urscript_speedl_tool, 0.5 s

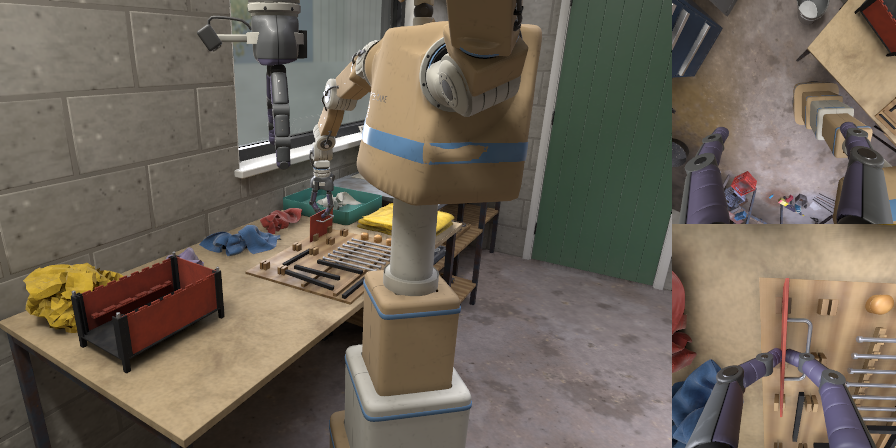R -46 576 1709, 0 100 0, 86 0 -51, 0, tips 0 -8 145, 0 6 146. L -70 112 604, 0 100 0, -18 0 98, 126, tips 0 75 146, 0 -74 147. Base. Camera 672, 0 34 94, 100 -1 0

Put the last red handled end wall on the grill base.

speedl(in_tool([0.000, 0.000, -0.058, 0.00, 0.00, 0.00]), a=5) # right
rq_move(254) # right
set_thumb([0.000, 0.031, -0.032]) # right
set_index([0.000, -0.038, -0.048]) # right
speedl(in_tool([0.000, 0.000, 0.000, 0.00, 0.00, 0.00]), a=5) # left
rq_move(0) # left
set_thumb([0.000, 0.000, 0.000]) # left
set_index([0.000, 0.000, 0.000]) # left
set_base([0.000, 0.000, 0.000])
